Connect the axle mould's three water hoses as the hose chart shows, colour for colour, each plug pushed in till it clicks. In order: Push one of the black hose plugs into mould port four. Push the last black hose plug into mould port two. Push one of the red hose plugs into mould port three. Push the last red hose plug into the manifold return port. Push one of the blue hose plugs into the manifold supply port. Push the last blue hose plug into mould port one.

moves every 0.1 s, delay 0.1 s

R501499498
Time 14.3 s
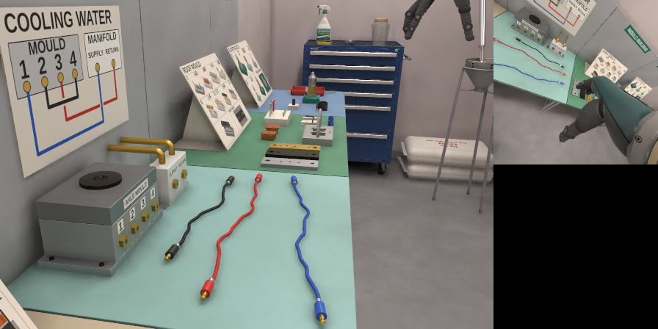C520 R600515491501600499408501539096t515488623i521606624m504606625r487607622l472604602e684512513

Rm500498500
Ri498500500m500481499r500489501l500498501
Ri496500500m500456485r500458494l502476507
Ri495500500m502444462r502436467l506446496
Ri496500500m502457456r503447447l507438468
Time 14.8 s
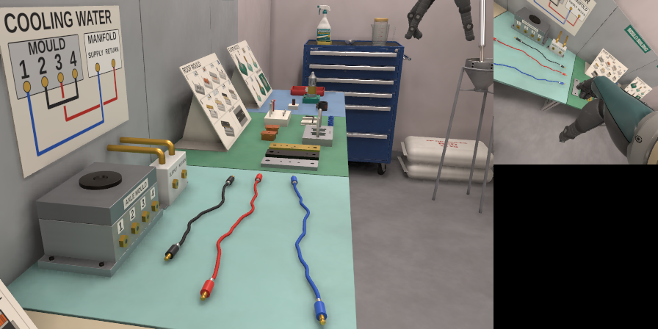C520 R600515491501600499408501539087t515488623i518605624m504574619r487580621l473591608e684512513

Rm502480467r502475452l504460454
Rm501495486
Rm500499493l501500485
Ri500497501m500500495r500500498l501500494
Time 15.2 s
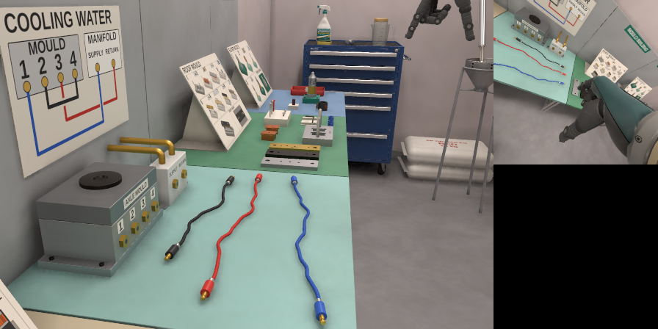C520 R600515491501600499408501539071t515488623i515605624m506543579r490540568l478539564e684512513

Rt500506501i500489501l501500496
R500498499t500511502i500484500
Rt500512501i500486496
Rt500511499i500488488
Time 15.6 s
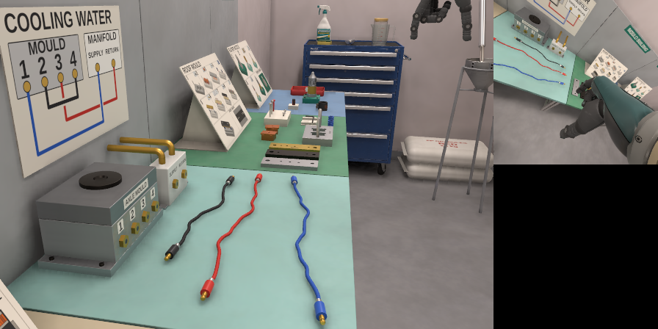C520 R600515491501600499408501539057t515495625i515591625m506543574r490540567l479539560e683512513

R501499498t500510494i501488484
Rt500511487i501489487
Rt501512484i501490494
Rt501510487i501490498
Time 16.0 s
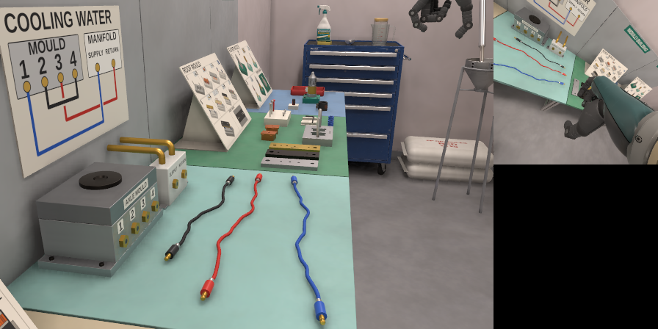C520 R600515491501600499408501539037t516508619i516577609m506543574r490540567l479539560e683512513

Rt501512493i500494500
R501499497t501510497i501495499
Rt500505499
R501499497i500498500
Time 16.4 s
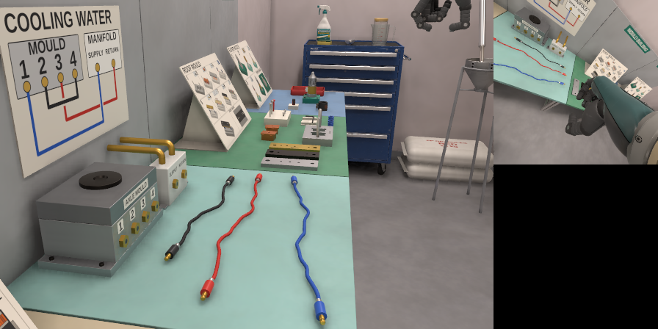C520 R600515491501600499408501539017t517523606i517568608m506543574r490540567l479539560e683512513

hold
Rt501503500
hold
Rt500504499i501495498m500500499r500500498l500500499 B501499501
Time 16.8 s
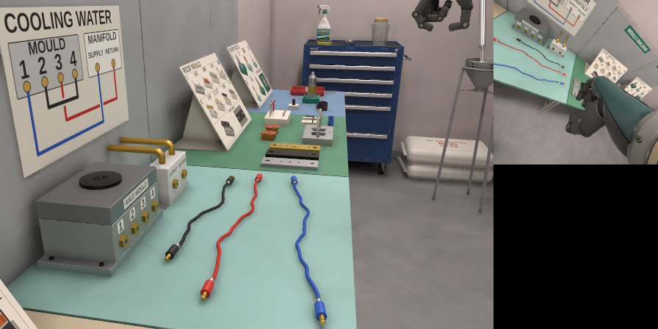C520 R600515491501600499408501539015t517525606i517567608m506543574r490540567l479539560e683512513

Rt500502500i500499500m500500501r500500499l501500500 B506496506
Rt499500500i500501500m500500501l501500500 B514491514
Rt500500501r500500501 B523486523
Ri500501500 B532481531
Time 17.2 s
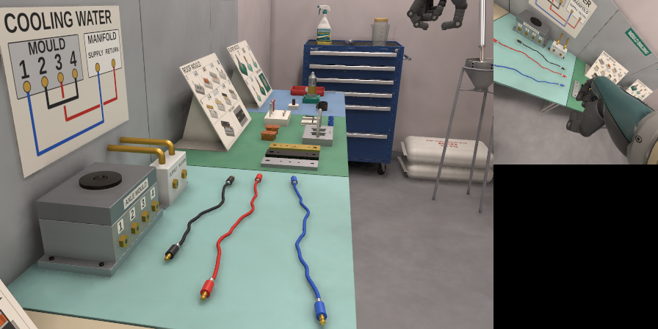C520 R595514492500600499407501537013t517527606i517566608m506543574r490540566l479539559e679512515

B540476539
B546472546
B551470551
B555468554
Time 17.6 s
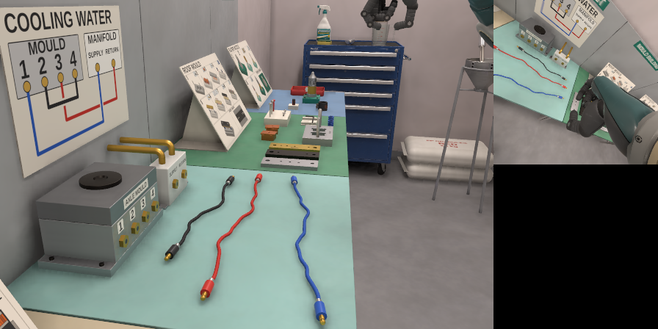C520 R571515498501600499403501526013t517527607i517567608m506543575r490540566l479539560e655512529

B557467556
B558466557
B558467557
B556468555
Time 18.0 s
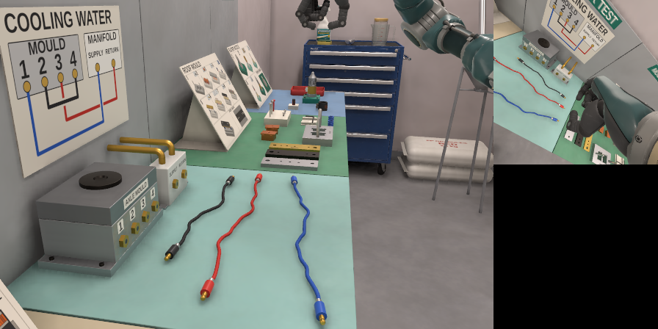C520 R536515501501600499400501509013t517527607i517567608m506543575r490540566l479539560e614512545

B552470552
B547472547
B541475541
B534479534
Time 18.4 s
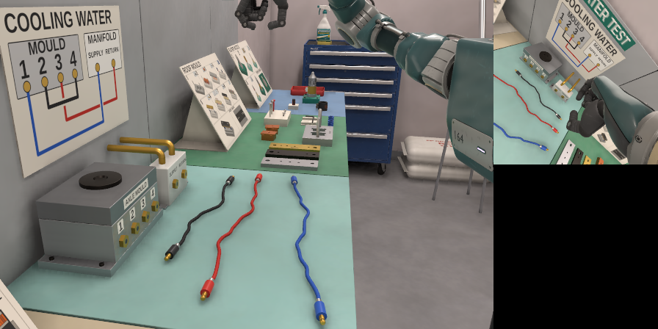C520 R505515498501600500400501494013t517527607i517567608m506543575r490540566l479539560e574512554

B526484526
B517489517
B508495508
hold
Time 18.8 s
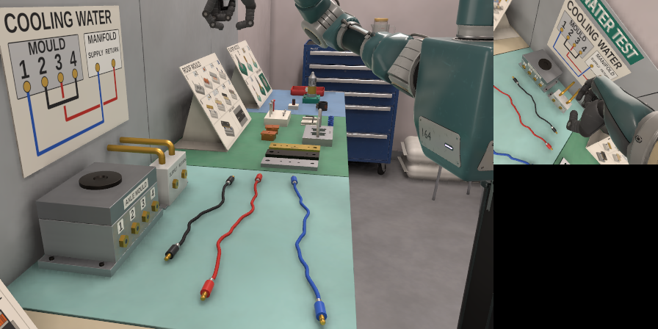C520 R491515495501600500401501488013t517527607i517567608m506543575r490540566l479539560e553512556

hold
hold
hold
hold
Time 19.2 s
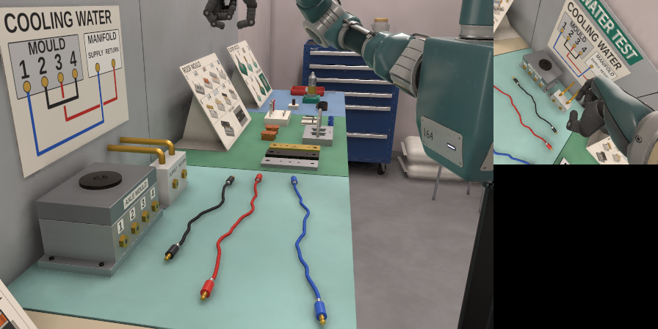C520 R492515495501600500401501488013t517527607i517567608m506543575r490540566l479539560e552512556

hold
hold
hold
R501499498
R500498496499499501500
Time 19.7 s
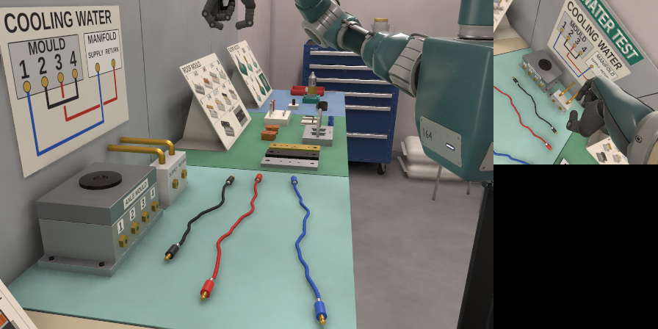C520 R491515495501600500401501488013t517527607i517567608m506543575r490540566l479539560e552512556

R500497493498498502500
R499495489496498502500
R498492484495497503500e502496500
R497489480493496504500e503494500
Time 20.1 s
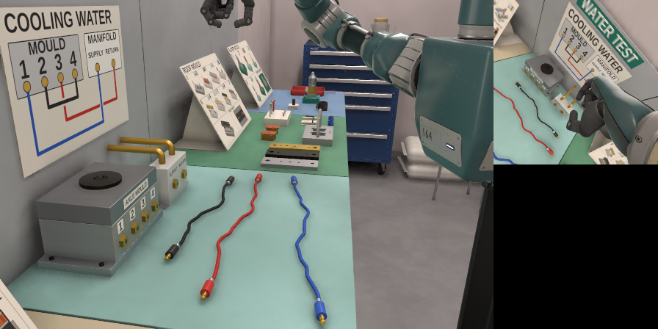C520 R490513492499600495401498485013t517527607i517567608m506543575r490540566l479539560e551512556

R498487477492495506500e503494500
R497486474490495506500e502495500
R495485472489495507500e502494499
R493484471487496507500e502494499
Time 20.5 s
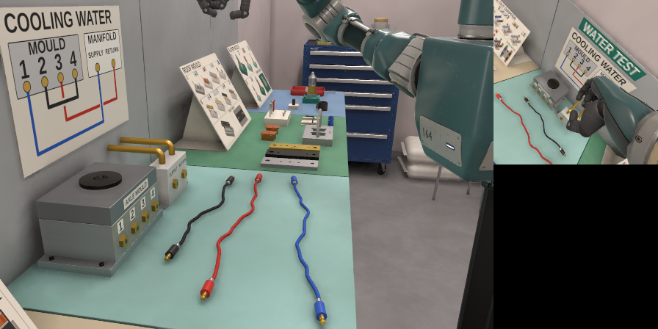C520 R488508482492598483403488479013t517527607i517567608m506543575r490540566l479539560e552509555

R491484472486497508500e503497501
R486486475485498509500e503498501
R481491479485500510500e503501502
R476495483485502511500e503502502
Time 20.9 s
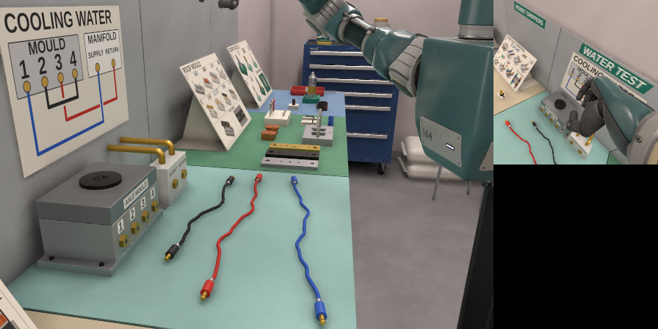C520 R482502470482591463406473479013t517527607i517567608m506543575r490540566l479539560e552506554

R473500486485503511500e502506503
R472505488484503512500e502510504
R475509489484501512500e502512505
R480511489485498512500e503511505
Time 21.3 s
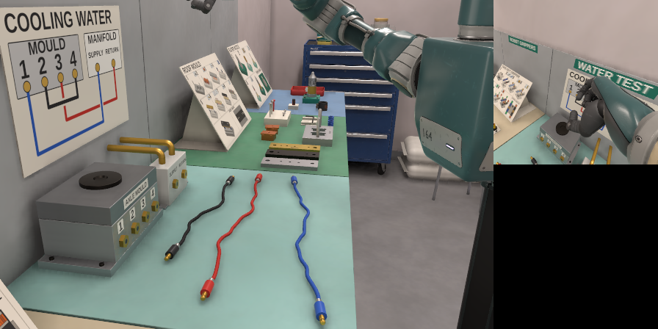C520 R470502464467577445411455491013t517527607i517567608m506543575r490540566l479539560e552507555

R487513487487494512500e503511505
R494514485489491512500e502511504
R501512484492488515500e502511504
R507509484499485521500e502510504
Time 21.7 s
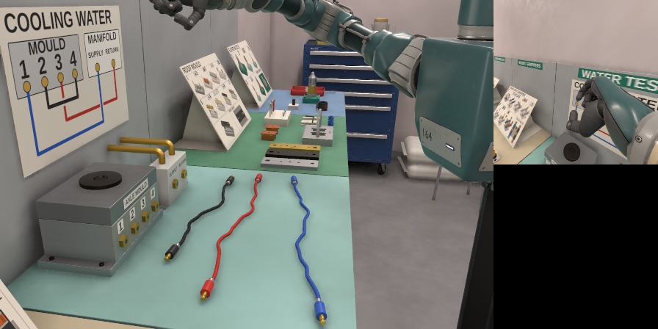C520 R464507458461559429421439492013t517527607i517567608m506543575r490540566l479539560e553511556

R511506485507483527500e500507502
R514505486513483531500e499506501
R516508487517483533500e498505500
R518515488519482533500e498505500
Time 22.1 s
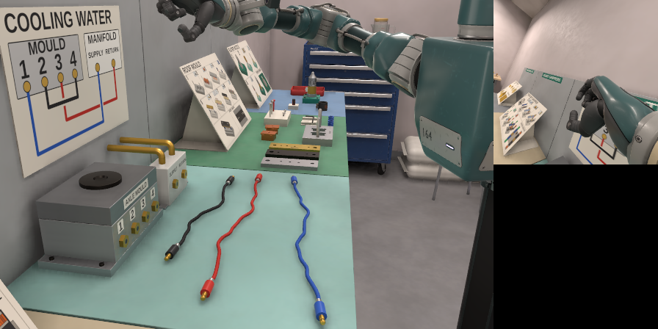C520 R469509452457552426455416468013t517527607i517567608m506543575r490540566l479539560e553514557

R520523489521481531500e497503499
R521530492523481529500e497503499
R522537494525480527500e496505499
R524545497526478525500
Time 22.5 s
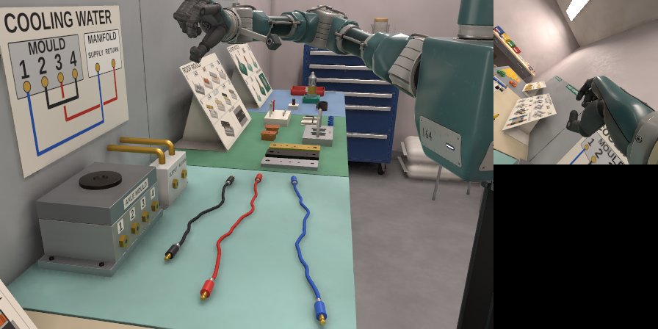C520 R477520449453554430506423436013t517527607i517567608m506543575r490540566l479539560e551515557

R527552500528475521500
R529556505529472517500e492498495
R530557511529471513500e490499494
R529555517529471509500e489497493
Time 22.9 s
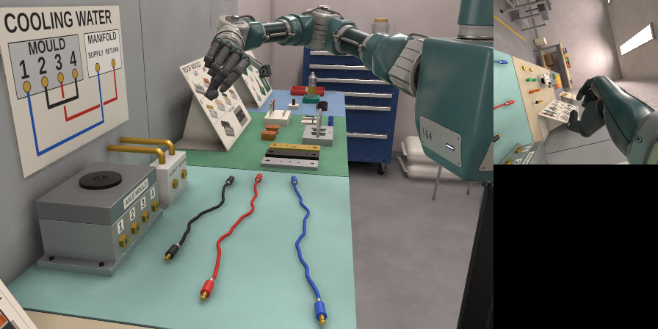C520 R488543450461567437552460424013t517527607i517567608m506543575r490540566l479539560e549516555

R527550523529472506500e488496492
R523544529528474504500
R519538534527477502500
R515533536526479501500
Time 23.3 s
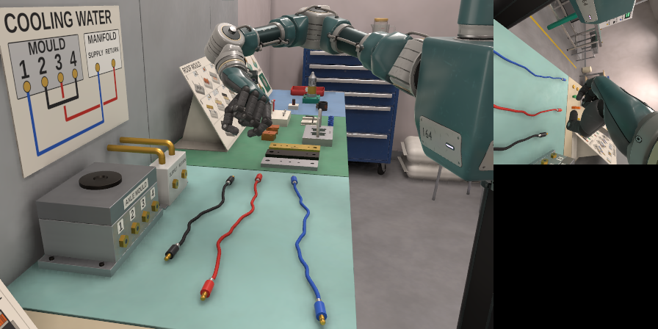C520 R498562460474584453579490439013t517527607i517567608m506543575r490540566l479539560e545515553

R511527537525481500500
R508520536524483500500
R506514534522485499500
R504510531519487499500e493498494
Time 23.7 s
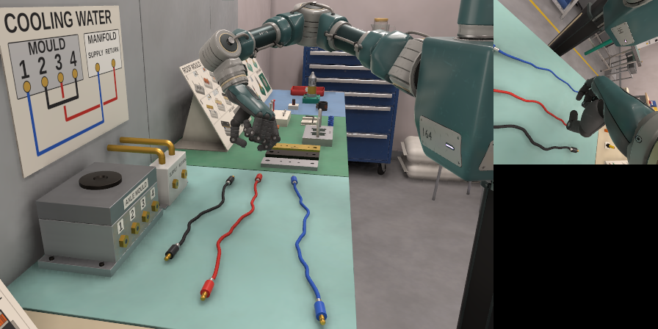C520 R504576479483597482594510467013t517527607i517567608m506543575r490540566l479539560e542512550

R503507528517489499500e494500495
R502504524515491499500e495500496
R501501519512494499500
R501500514509495499500
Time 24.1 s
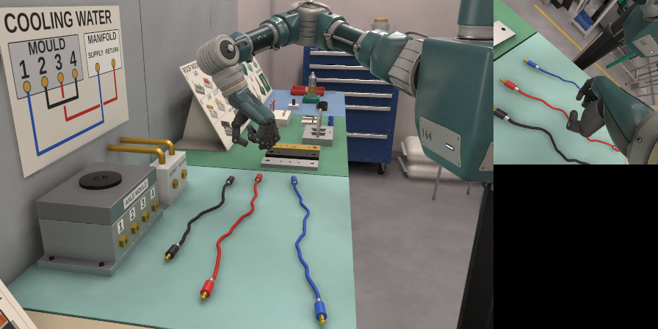C520 R504579492486599502598514485013t517527607i517567608m506543575r490540566l479539560e540512548

R501500510507496499500
R501499505
R501499501502500500500
hold
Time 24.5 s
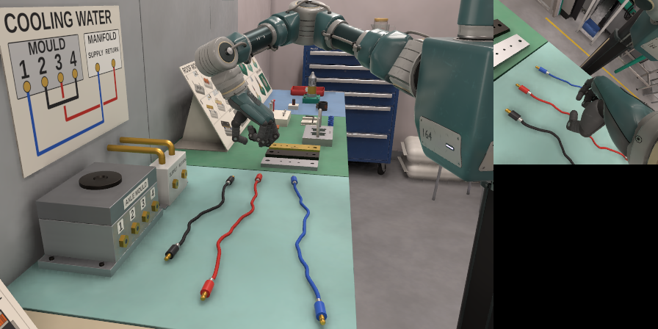C520 R504579496487599509599514490013t517527607i517567608m506543575r490540566l479539560e539511547

R501500499
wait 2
R498505503501501499500
R494512508501502498500
R488521516502504497500
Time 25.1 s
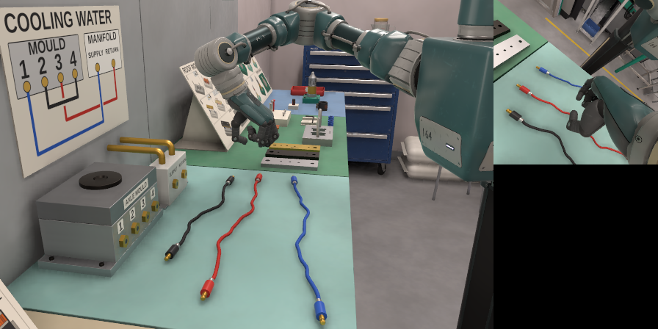C520 R504580497488599511599513490013t517527607i517567608m506543575r490540566l479539560e538511547

R483528522503505495500
R480534526504506494500
R479536526504506494500
R480535526504506495500
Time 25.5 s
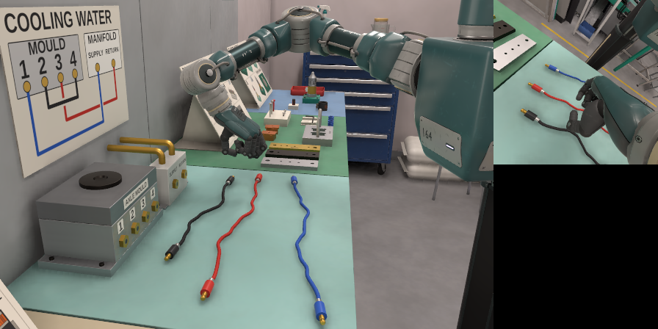C520 R497591506496599515598507483013t517527607i517567608m506543575r490540566l479539560e534516545

R482532524504506495500
R486525519503504497500
R491516512501502499500
R496507505
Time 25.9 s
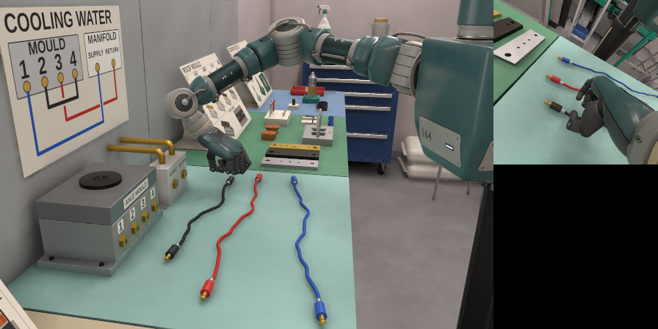C520 R489605516505598520597500475013t517527607i517567608m506543575r490540566l479539560e528523539

R500502501
hold
hold
hold
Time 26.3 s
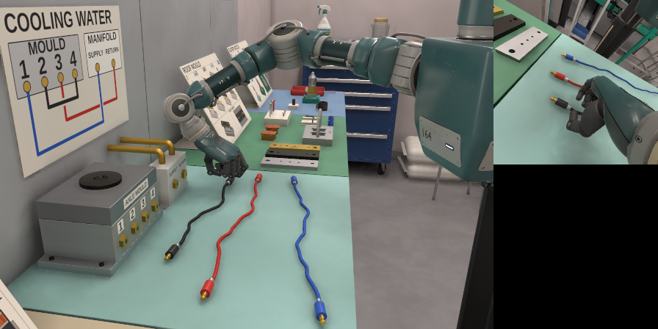C520 R488607518505598520597500475013t517527607i517567608m506543575r490540566l479539560e527524539

R501504502499500500500
R502510504497500501500
R503514505496501501500
R503516503496501502500
R502515501497500501500
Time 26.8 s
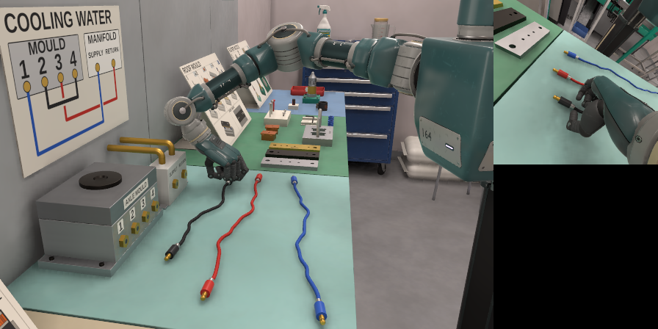C520 R489611519504599516597500474013t517527607i517567608m506543575r490540566l479539560e528526540

R501512500
hold
R501504499
hold
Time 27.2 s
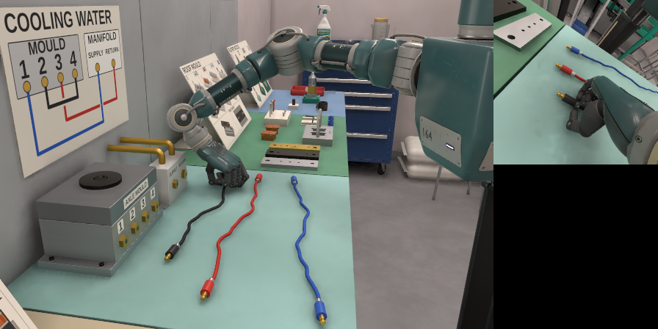C520 R489615520503599514597500474012t518528606i518566607m506543575r490540566l479539560e528528540

hold
R501501499i499500501
R501500499t500502501i500498501
Rt500505501i500496501
R502500499
Ri501495500
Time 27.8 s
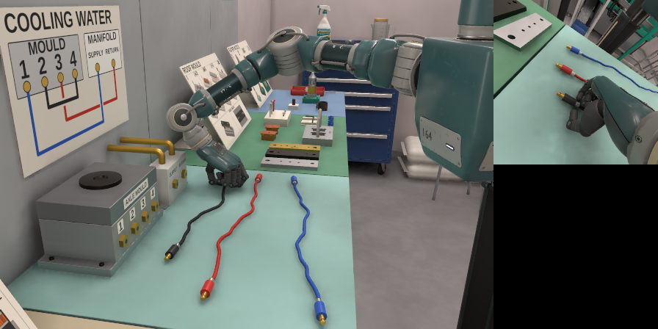C520 R488615520504599513597500474010t518529606i518565607m506543575r490540566l479539560e528528540

Ri501495500
Rt500501500i501495500
Rt500502500i500495500
Rt500503500i500495500
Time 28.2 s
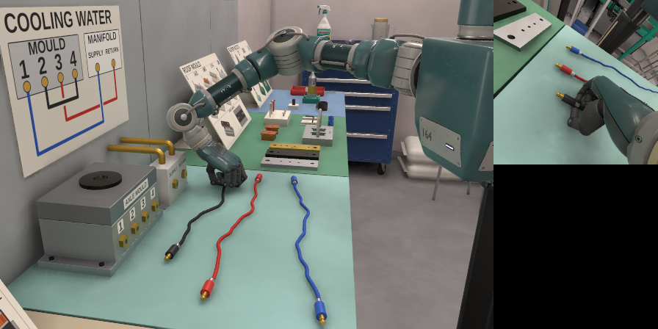C520 R489615520503599513597500474003t518533606i519560608m506543575r490540566l479539560e528528540

Rt500503500i500495500
R501500500t500500499i500499499
Rt500503498i501497498m500500498r500501498l500500498
Rt501506496i502494496m500500497r500500497l500500497
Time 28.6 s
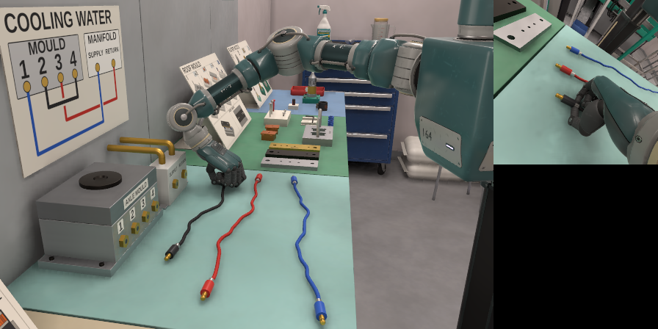C520 R489615520504599513597500474001t518534607i518557608m506543574r490540566l479539560e528528540

Rt501507496i501493496m500500497
Rt501508497i501492497m500500497r500500497l501500497
Ri501492497m500500497r500500497
Rm500500497l501501498
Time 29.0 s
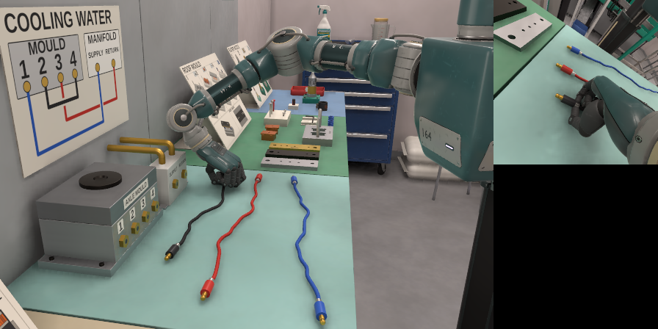C520 R489615520504599514597500474000t518535605i519556607m506543571r490540563l479539557e528528540

Rm500500497r500500497l500500498
R501498499t501510495i501490495m500500497l500500498
R501492496500498500500t502513493i502488493m500500497r500501497l500500498
R500484492500495500500t501514493i502487492m500500497l500501498
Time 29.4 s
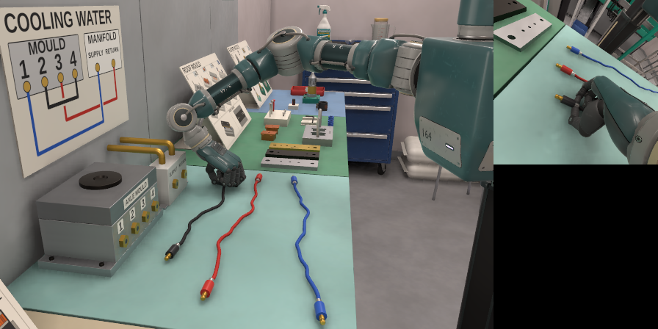C520 R489615520504599514597500474000t518535606i519555608m506543567r490540560l479539554e528528540

R498478486500487501500m500500497r500501498
R496477480499479501500m500501498r500501498
R494481473499475500500t502514493i502487492l500501499
R493487469500474500500m500501499r500501499
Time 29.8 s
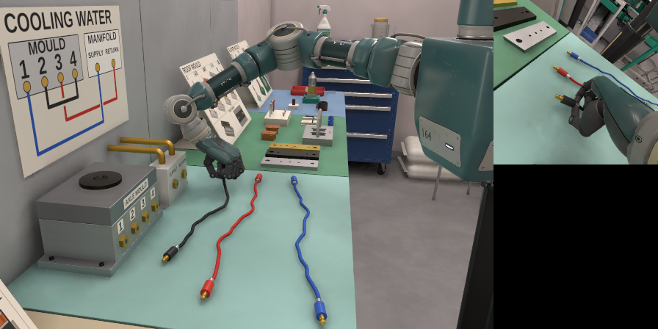C520 R487607515501599513600501492000t517536606i520555608m506544564r490541557l479540552e527524538

R492493466500473500500
R492498465500472500500
R493501465500472499500r499502499l500501500
R493501465499473499500
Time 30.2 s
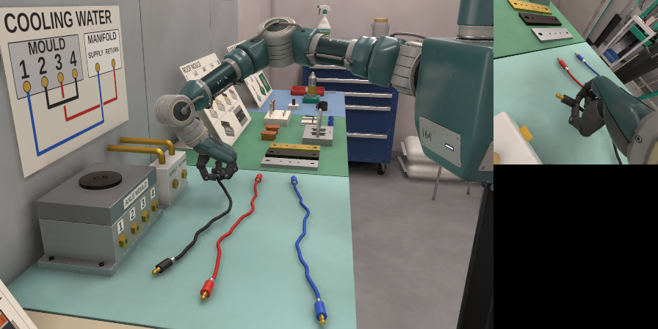C520 R483604501496599512595500531000t517536606i519555607m506545563r490542556l478541551e520522529

R492501466499473500500e485497472
R492501466499473500500e487495472
R492500465500473500500
R492500465500473500500
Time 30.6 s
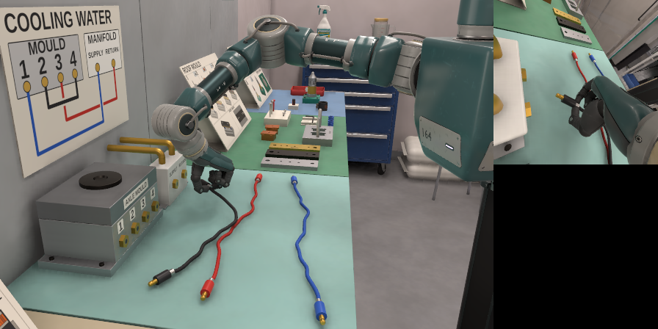C520 R480605487493599508576500565000t517536606i519555607m506545563r490543556l478542551e513520517

R492500466499473500500
R492501466499473499500
R492501467500474500500
R493501470500476500500
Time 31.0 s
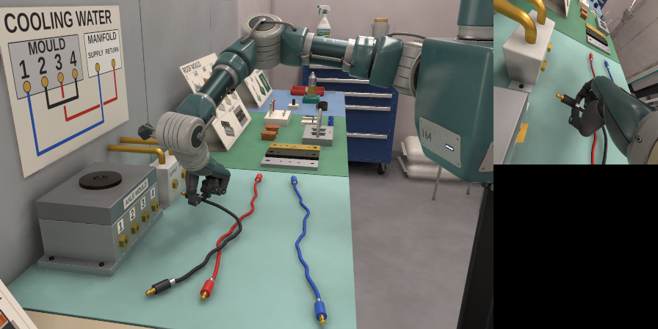C520 R476605472492600504544500590000t517536606i519555607m506545563r490543556l478542551e509520506

R495500476500483500500
R497500483500490500500
R499500491500495500500
R500499496
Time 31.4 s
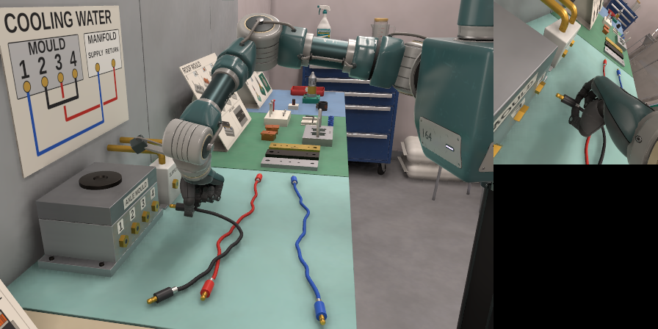C520 R473606462492600502520500598000t517536606i519555607m506545563r490543556l478542551e508520498

hold
hold
hold
hold
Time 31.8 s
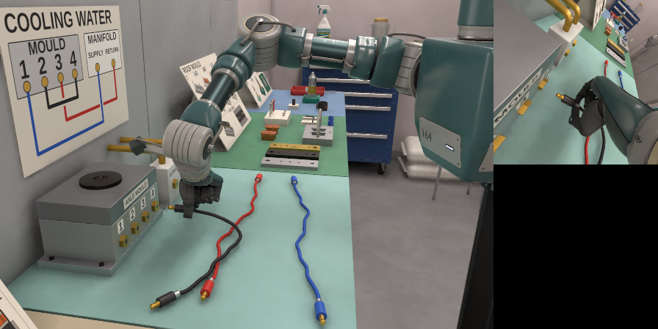C520 R473606461492600501518500598000t517536606i519555607m506545563r490543556l478542551e508520498

hold
hold
hold
hold
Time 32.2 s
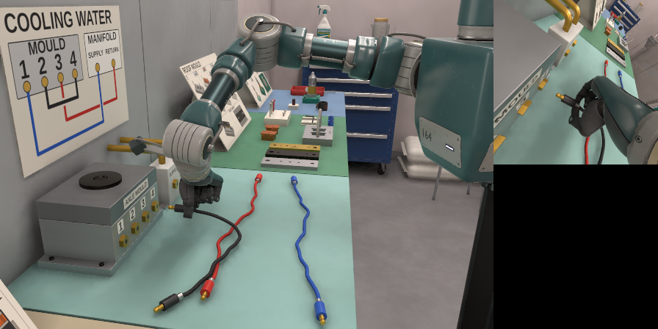C520 R473606461492600501518500598000t517536606i519555607m506545563r490543556l478542551e508520498

hold
hold
hold
R496500501500502499500
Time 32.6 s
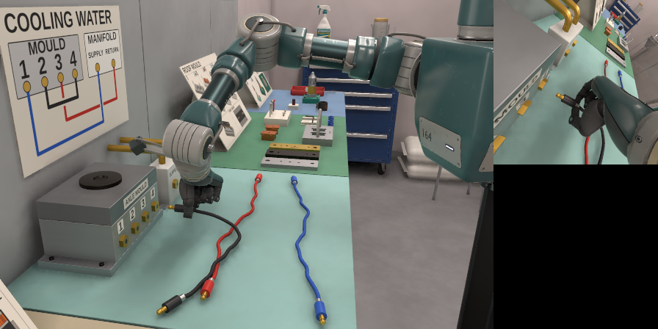C520 R473606461492600501518500598000t517536606i519555607m506545563r490543556l478542551e508520498

R490500503499504498500
R488500503499505497500
R488499503499504497500
R489499502500502498500
